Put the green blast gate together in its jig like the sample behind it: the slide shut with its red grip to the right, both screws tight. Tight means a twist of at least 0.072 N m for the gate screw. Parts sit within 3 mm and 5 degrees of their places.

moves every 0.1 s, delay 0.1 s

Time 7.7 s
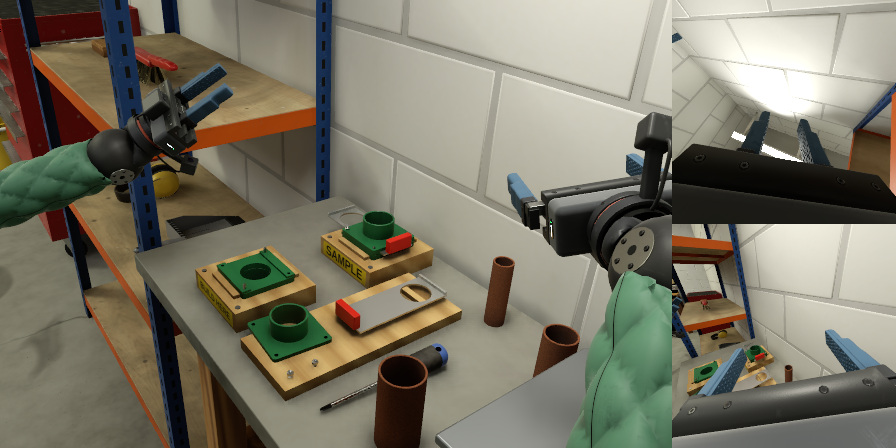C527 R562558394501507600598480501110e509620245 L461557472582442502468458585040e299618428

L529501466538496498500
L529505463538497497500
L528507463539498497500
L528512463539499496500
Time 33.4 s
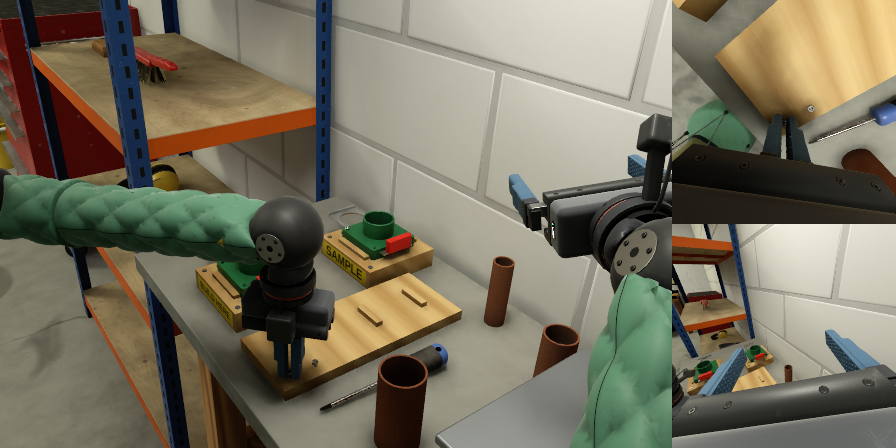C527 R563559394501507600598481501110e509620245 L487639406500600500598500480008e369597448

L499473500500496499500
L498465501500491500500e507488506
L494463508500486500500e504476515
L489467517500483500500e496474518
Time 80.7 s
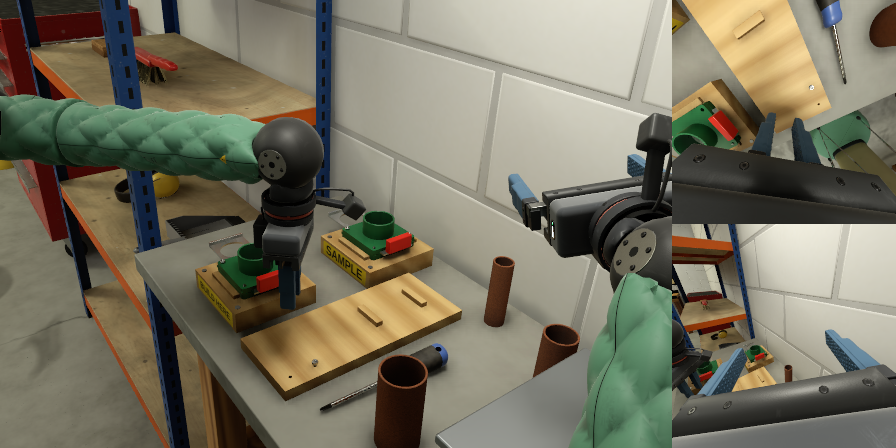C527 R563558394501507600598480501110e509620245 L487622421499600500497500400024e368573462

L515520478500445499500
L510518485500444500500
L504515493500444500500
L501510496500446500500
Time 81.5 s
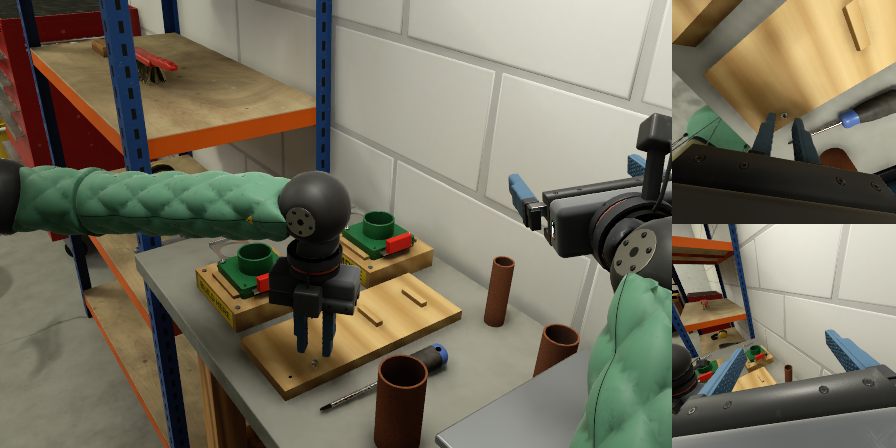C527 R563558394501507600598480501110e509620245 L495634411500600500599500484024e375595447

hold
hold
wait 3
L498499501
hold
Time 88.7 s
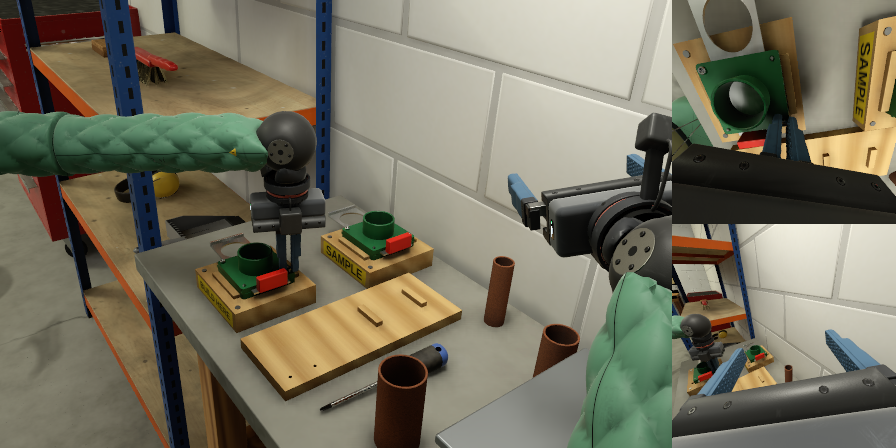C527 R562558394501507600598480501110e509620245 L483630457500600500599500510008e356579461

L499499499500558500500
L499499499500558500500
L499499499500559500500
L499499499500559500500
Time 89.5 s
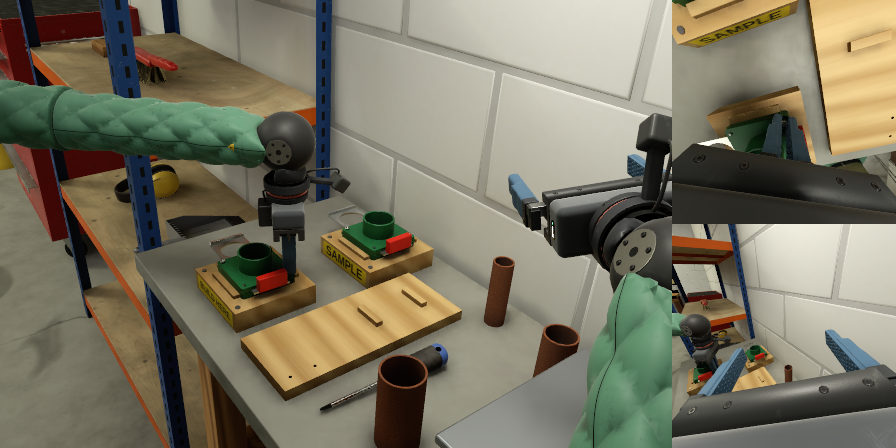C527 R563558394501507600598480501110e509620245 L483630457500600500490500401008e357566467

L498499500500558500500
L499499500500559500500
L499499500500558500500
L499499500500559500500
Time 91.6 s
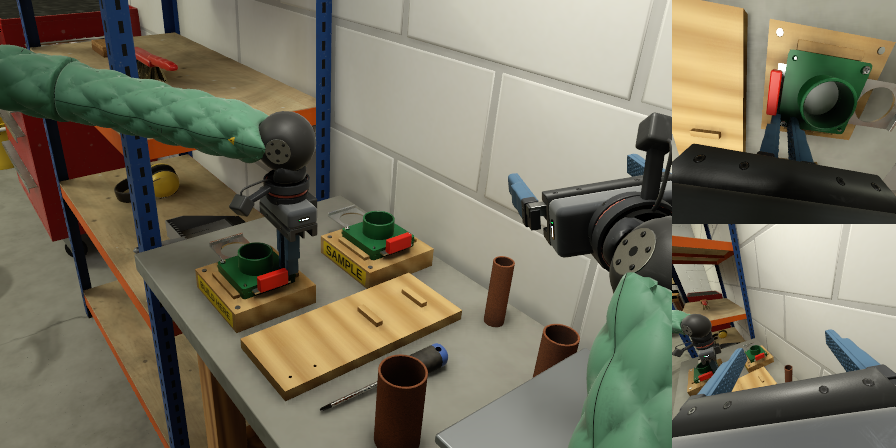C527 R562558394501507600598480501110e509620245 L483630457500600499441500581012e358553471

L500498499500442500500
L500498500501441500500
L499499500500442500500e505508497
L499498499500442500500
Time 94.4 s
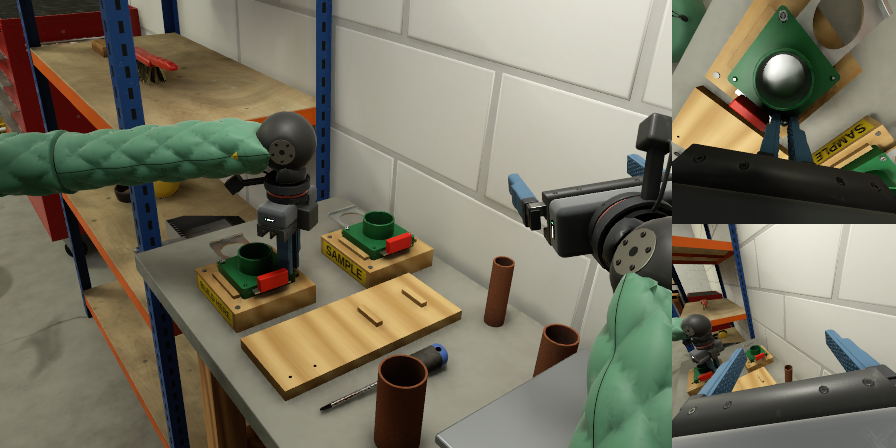C527 R562558394501507600598480501110e509620245 L483630457500600500541500591012e357587457

L499499500500501500497
hold
L499499500500504500500
L499499499500523500500
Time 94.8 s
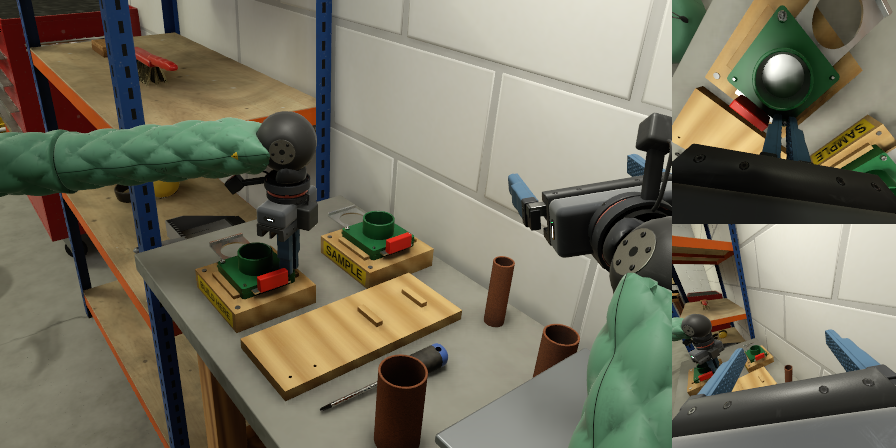C527 R562558394501507600598480501110e509620245 L483630457500600500542500591008e357587457

L499499499500544500500
L499499500500555500500
L499499500500558500500
L499499500500559500500
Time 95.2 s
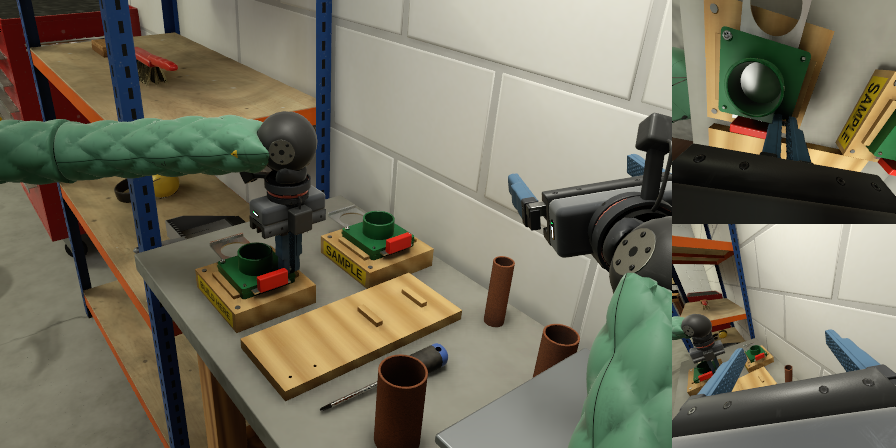C527 R562558394501507600598480501110e509620245 L483630457500600500591501541008e357581461

L499499500500559500500
L499499500500558499500
L499499500500558499500
L499499499500558500500
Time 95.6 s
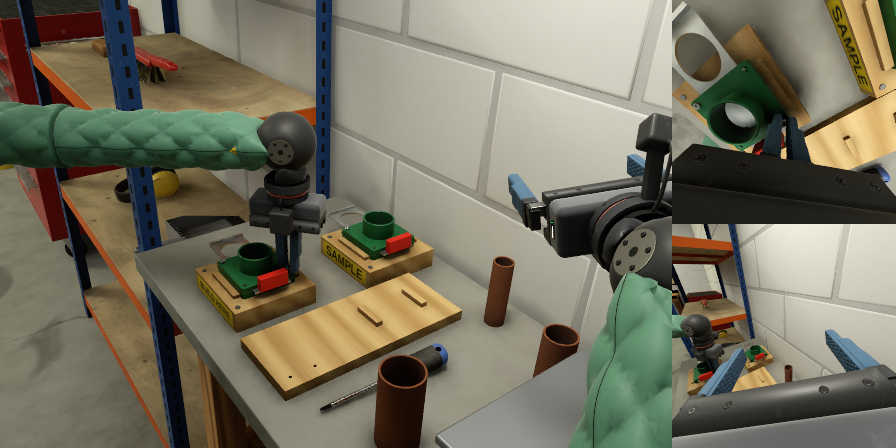C527 R563558394501507600598480501110e509620245 L483630457500600500595500468008e356576463

L499499499500558500500
L499499499500558500500
L499499500500559500500
L499499500500559500500
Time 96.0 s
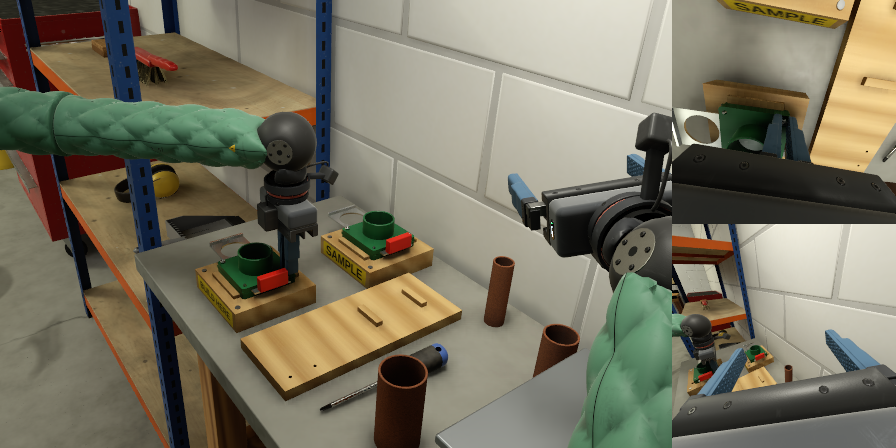C527 R562558394501507600598480501110e509620245 L483630457500600500541500409008e357570466

L499499500500558500500
L499499500500558500500
L499498500500559500500
L499499499500558500500
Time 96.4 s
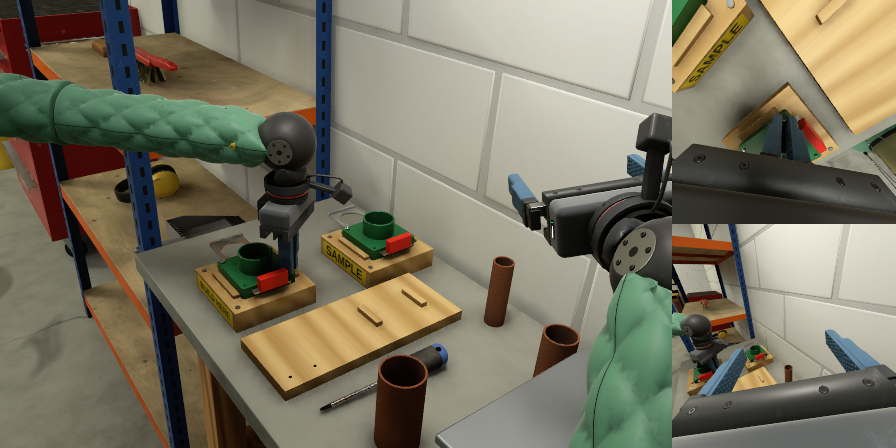C527 R562558394501507600598480501110e509620245 L483630457500600500459500409008e357565467

L499499499500558500500
L499498499500559500500
L499498499499559500500
L499499499500559500500
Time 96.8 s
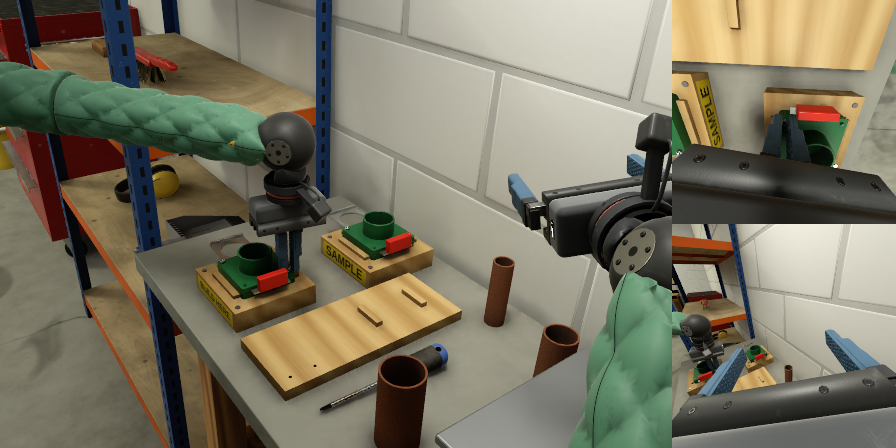C527 R562558394501507600598480501110e509620245 L483630457500600500405500468008e357560469

L500499500500559500500
L499498500500558500500
L499498500500558500500
L499499500500557500500
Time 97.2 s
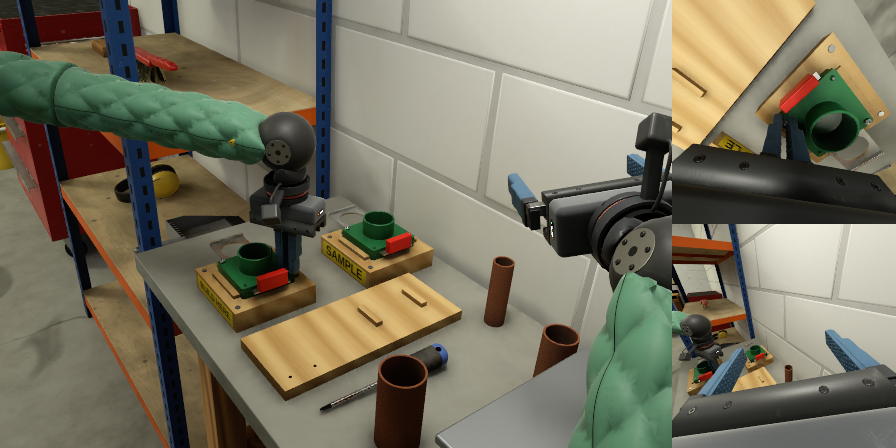C527 R562558394501507600598480501110e509620245 L483630457500600500413500550008e358556470

L500499500500554500500
L499498500500536500500
L499498499500514500504
hold
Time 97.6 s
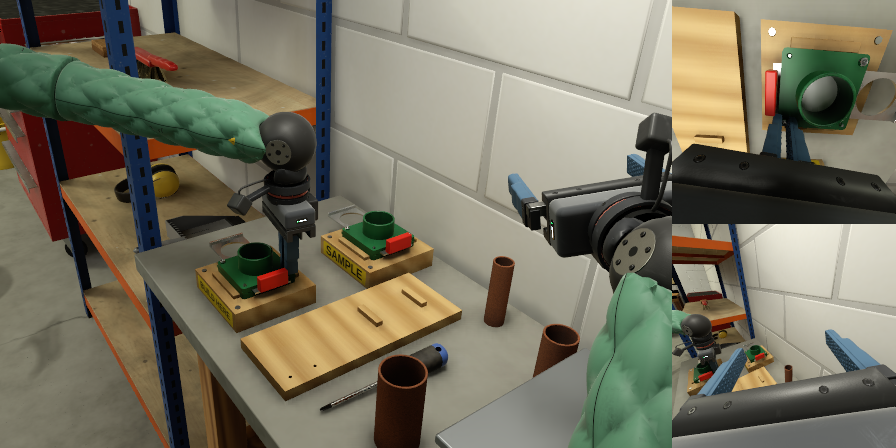C527 R562558394501507600598480501110e509620245 L483631457500600500458500591008e359553471

L499498499500500500500
hold
hold
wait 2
L499499500500477500500
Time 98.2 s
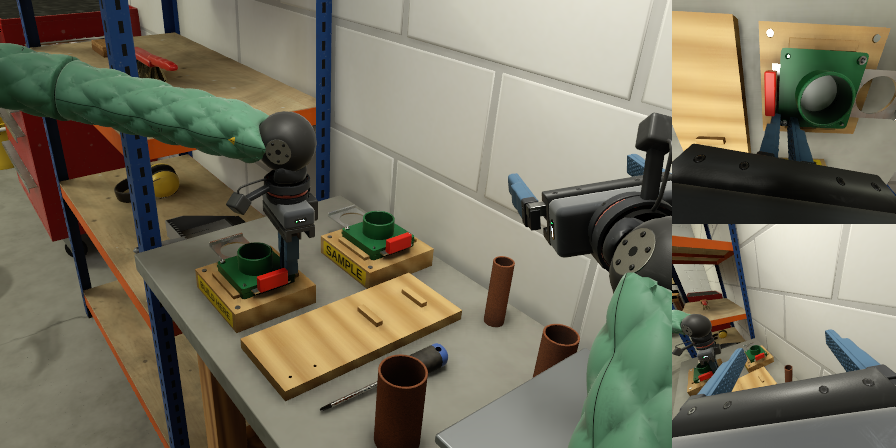C527 R562558394501507600598480501110e509620245 L483630457500600500459500591012e359553471

L499499500500453500500
L499499499500441500500e505508497
L500498499500442500500
L500498500500442500500
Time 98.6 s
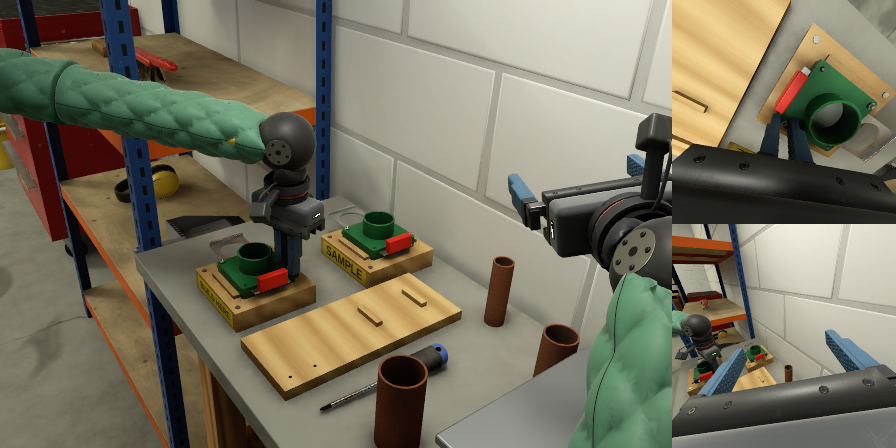C527 R562558394501507600598480501110e509620245 L483630457500600500408500540012e358555470

L499499500500443500500
L499499500501441500500
L499499499501442500500
L500498499500441499500
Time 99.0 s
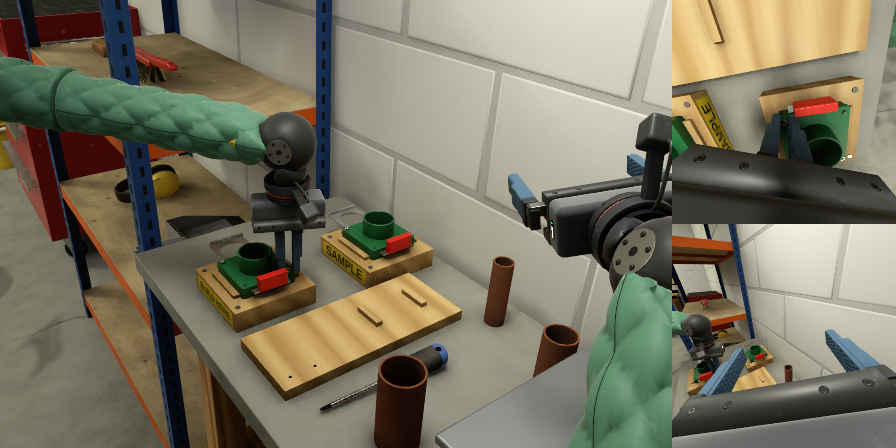C527 R562558394501507600598480501110e509620245 L483630457500600500405500469012e358558469

L499499499500442499500
L499499499500442500500
L499499499500442500500
L499499500500441500500
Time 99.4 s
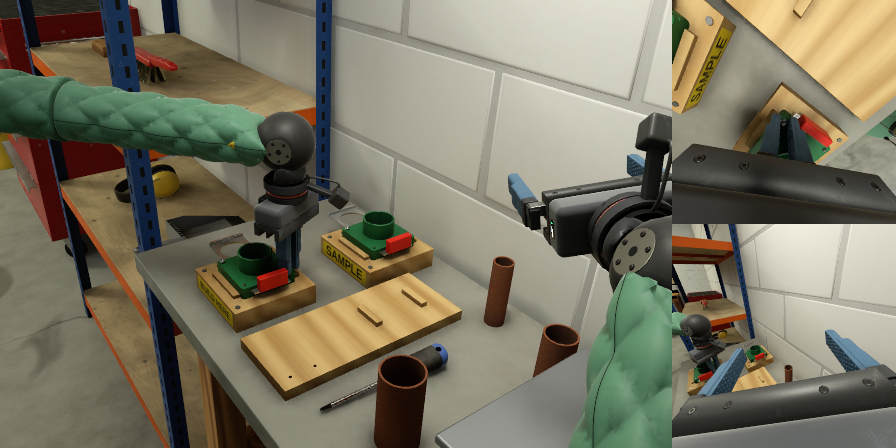C527 R562558394501507600598480501110e509620245 L483631457500600500459500409012e357563468

L500498500500442500500
L499499499500441500500
L499498499501441500500
L499499500500442500500
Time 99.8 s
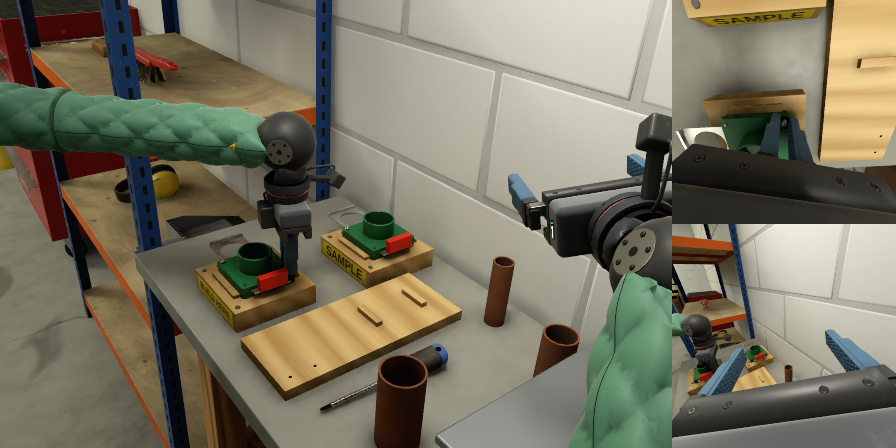C527 R562558394501507600598480501110e509620245 L483630457500600500540500408012e356568466

L500498499500441500500
L499499500500441500500
L499498499500441500500
L498499500500441500500
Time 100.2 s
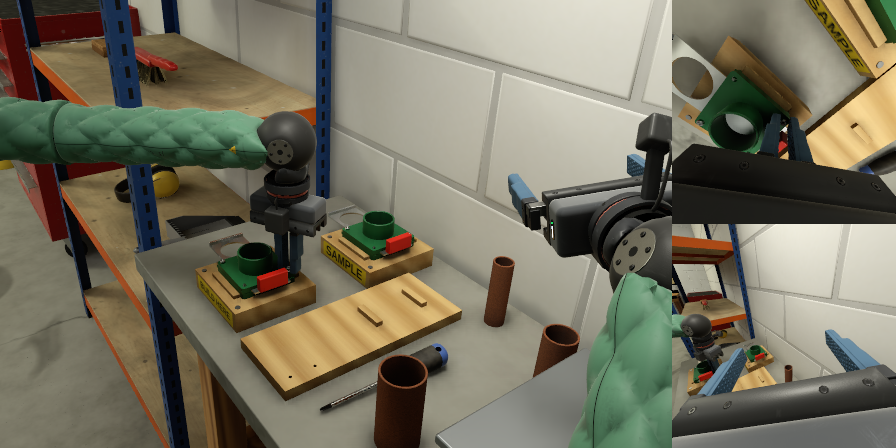C527 R562558394501507600598480501110e509620245 L483630457500600500595500469012e356574464

L499499500500441500500
L499499499500440500500
L500499499500442501500
L499499499500442501500
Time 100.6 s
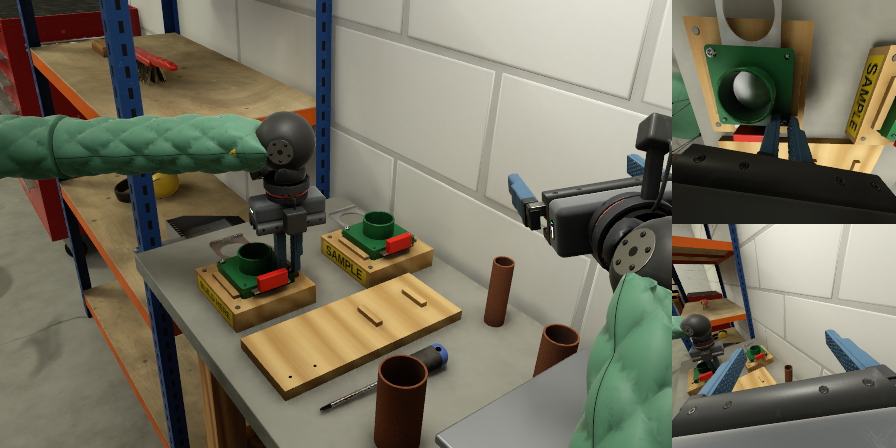C527 R562558394501507600598480501110e509620245 L483630457500600500581500559012e356583460

L499499500500446500500
L499499499501464500500
hold
L499498500500498500500
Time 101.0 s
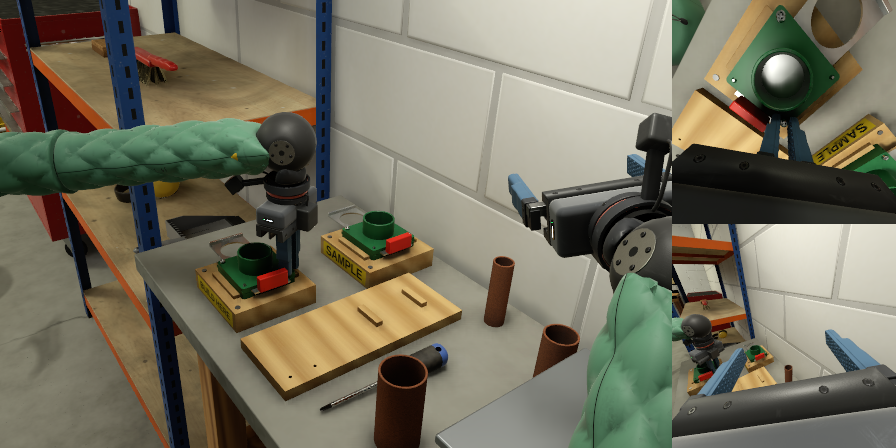C527 R562558394501507600598480501110e509620245 L483631457500600500541500591012e357587457

L499498500500500500496
hold
L499499500500500500496
L499499500500500500497
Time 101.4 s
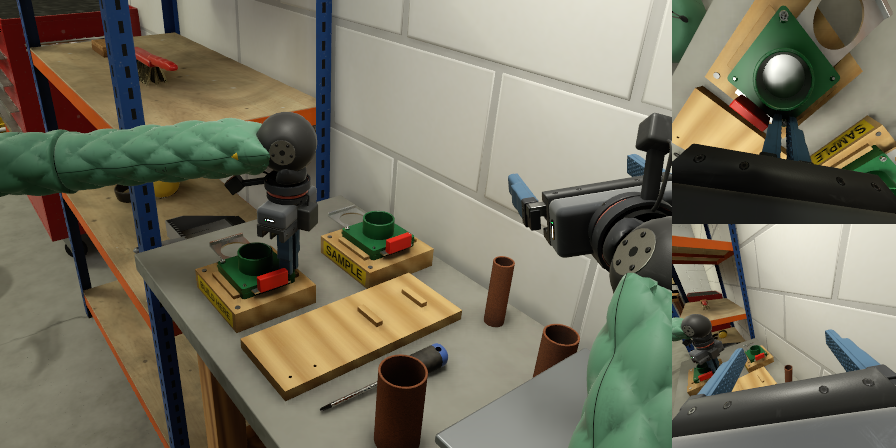C527 R562558394501507600598480501110e509620245 L483630457499600500541500591009e357587457

hold
hold
L499499499500504499500
L499499499500524499500
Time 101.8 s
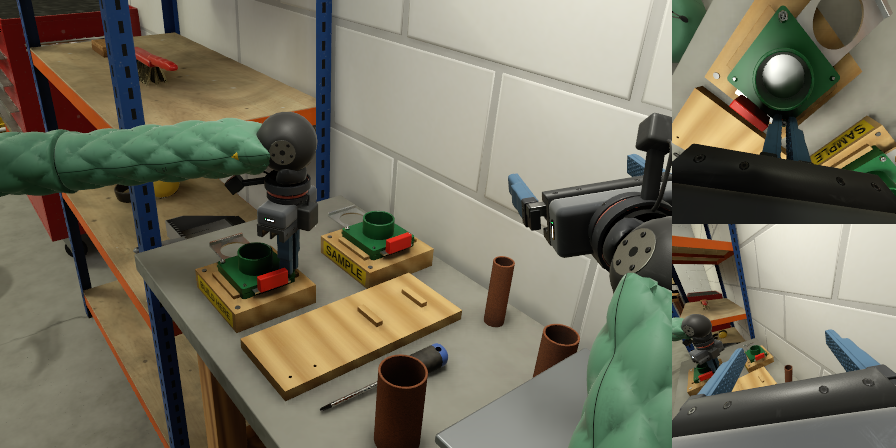C527 R562558394501507600598480501110e509620245 L483630457500600500543500590008e357587457

L499499500500545500500
L499499500500556500500
L499499500500557500500
L499499500500558500500
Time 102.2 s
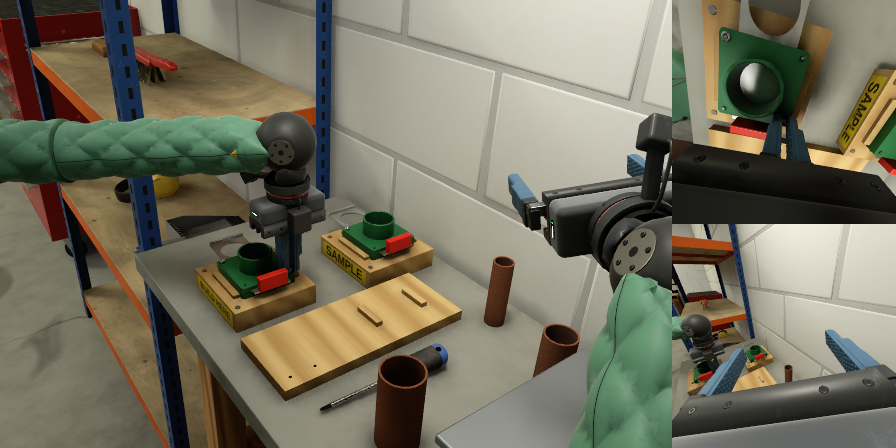C527 R562558394501507600598480501110e509620245 L483630457500600500587500549008e356582460

L499499500500558500500
L499499500500559500500
L499499500500559500500
L499499500500559500500
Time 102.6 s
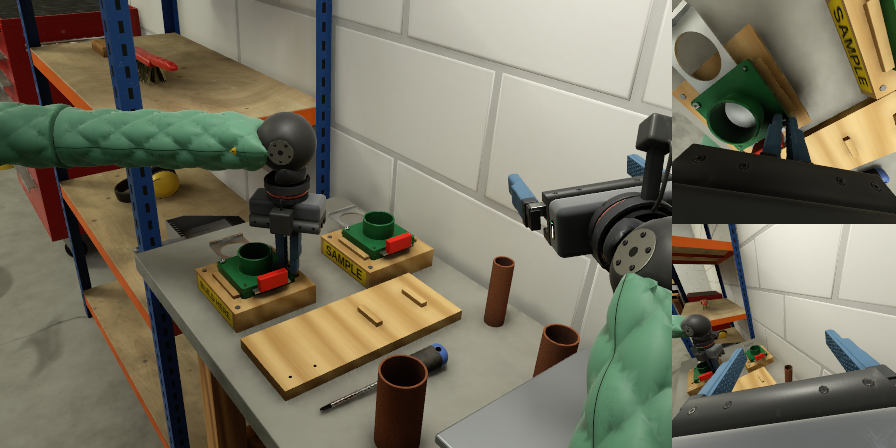C527 R562558394501507600598480501110e509620245 L483631457500600500595500469008e356576463

L499499500500558500500
L499499500500559500500
L499499499500559500500
L499499499500559500500
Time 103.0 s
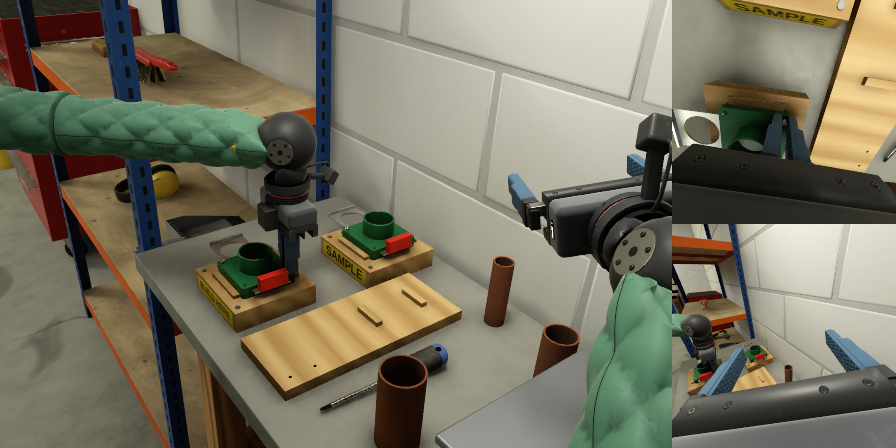C527 R562558394501507600598480501110e509620245 L483631457500600500541500409008e357570466

L499499499500559499500
L499499500500559499500
L499499500500559500500
L499499499500559500500
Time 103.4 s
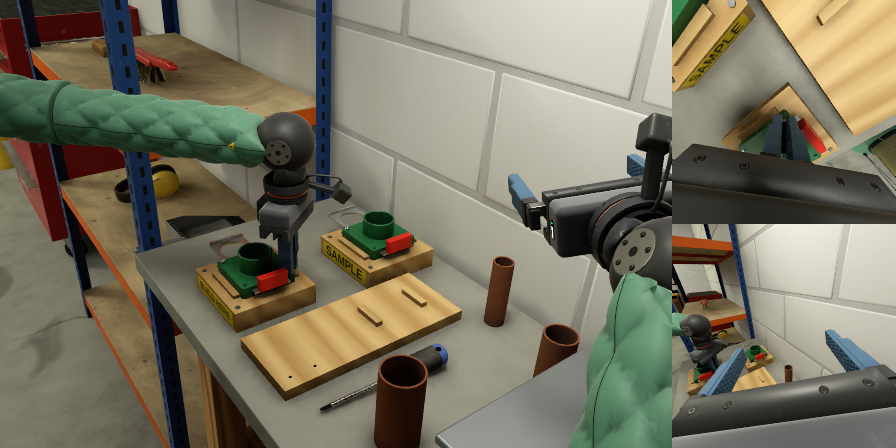C527 R562558394501507600598480501110e509620245 L483631457500600500459500409008e357565468

L499499499500558500500
L499499499500559500500
L499499500500558500500
L499499500500558500500
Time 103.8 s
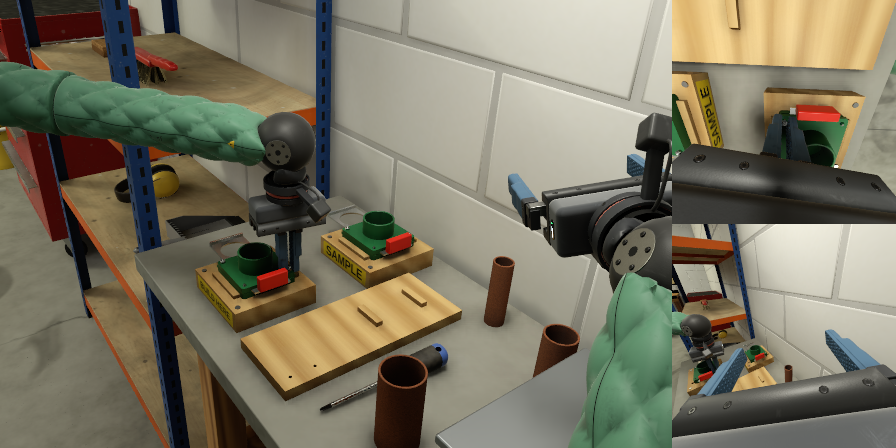C527 R562558394501507600598480501110e509620245 L483631457500600500405500469008e357560469

L499499500500559500500
L499499500500559500500
L499499499500558500500
L499499499500559500500e509490501
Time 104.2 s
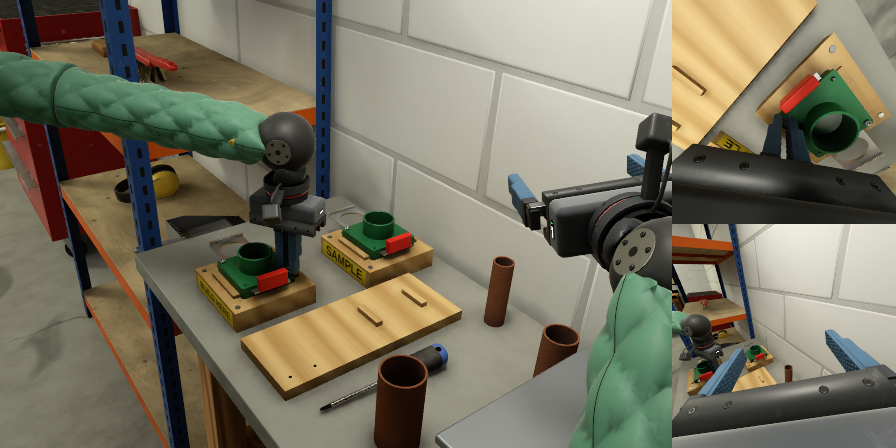C527 R562558394501507600598480501110e509620245 L483631457500600500413500549008e358556470

L499499500500554500500
L499499500500536500500
L499499500500515500504
hold
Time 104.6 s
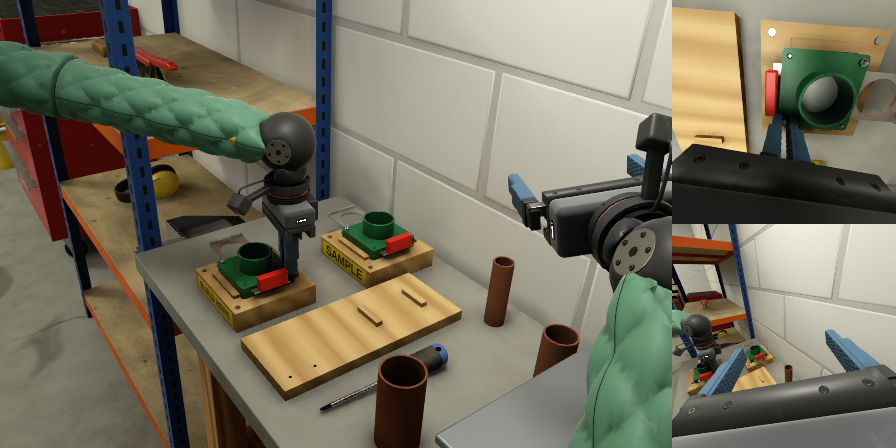C527 R562558394501507600598480501110e509620245 L483631457500600499458500591008e359552471

hold
hold
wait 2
L500498499501477500500
L500498499501453500500
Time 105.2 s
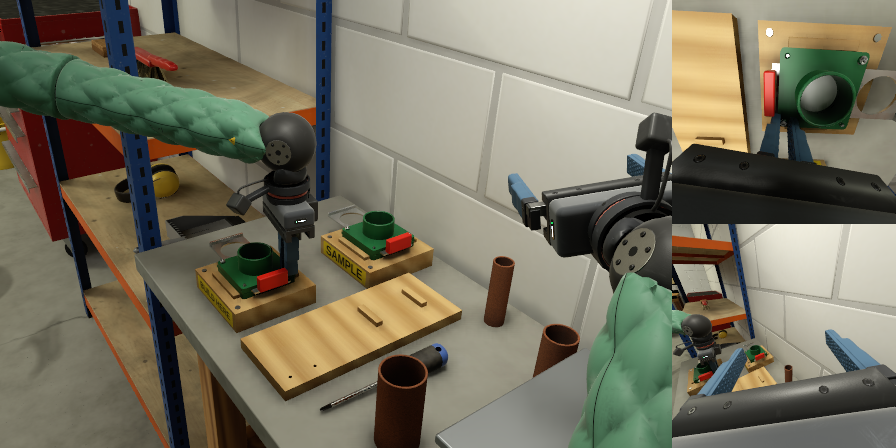C527 R562558394501507600598480501110e509620245 L483631457500600500449500586012e359552471

L499498499500443500500
L499499499500443500500
L499499500500441500500
L499499500500442500500
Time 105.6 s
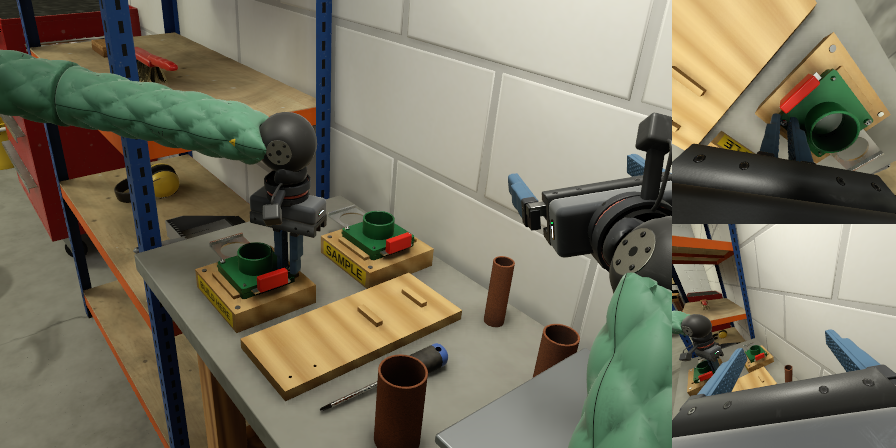C527 R562558394501507600598480501110e509620245 L483631457500600500405500531012e358555470

L499499499500441499500
L499498499500441499500
L499498499500442500500
L499499500500441500500
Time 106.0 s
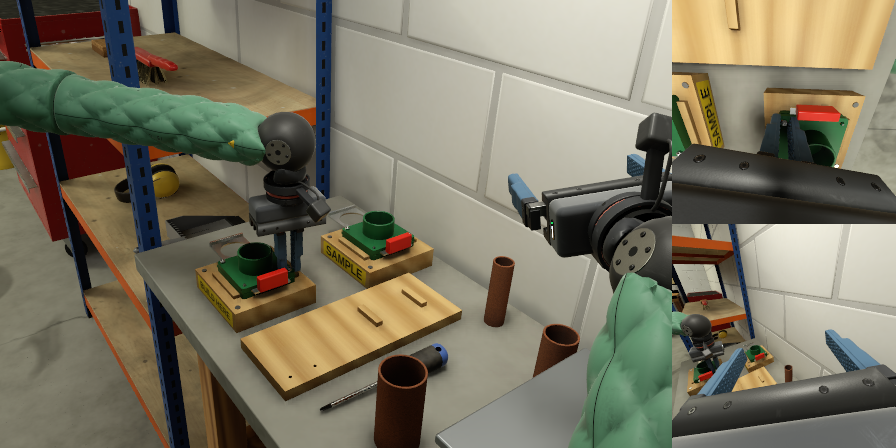C527 R562558394501507600598480501110e509620245 L483631457500600500419500441012e357561469

L500499499500442500500
L500499499500442500500
L499498499500442500500
L499498500501441500500
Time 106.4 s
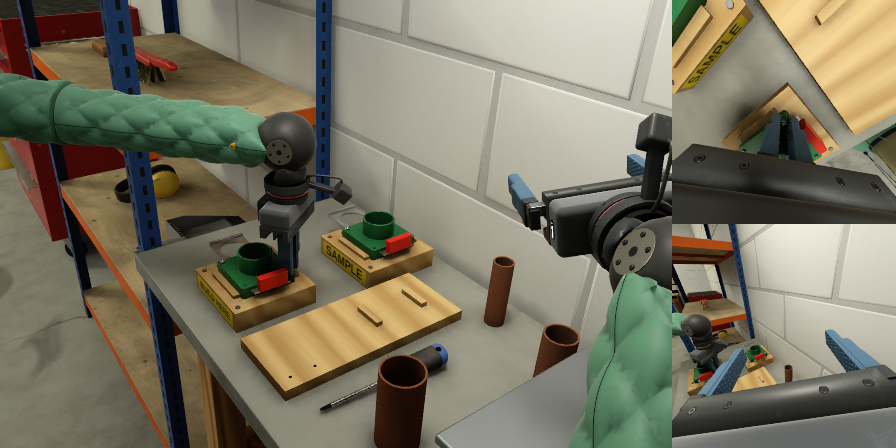C527 R562558394501507600598480501110e509620245 L483631457500600500490500401012e357566467

L499499500500442500500
L499499499500441500500e506512494
L499499499500441500500
L500498499500442500500
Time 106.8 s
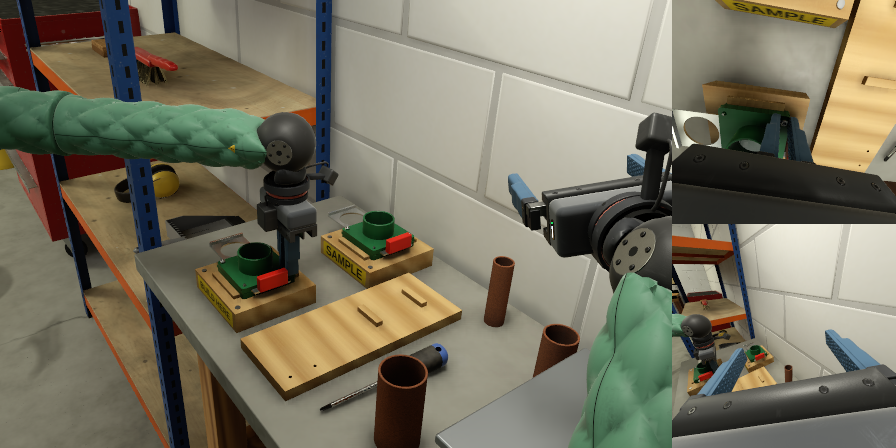C527 R562558394501507600598480501110e509620245 L483630457500600500566500425012e356570465

L499499500500441500500
L499498500500442500500
L499498499500441500500
L499499499500443501500
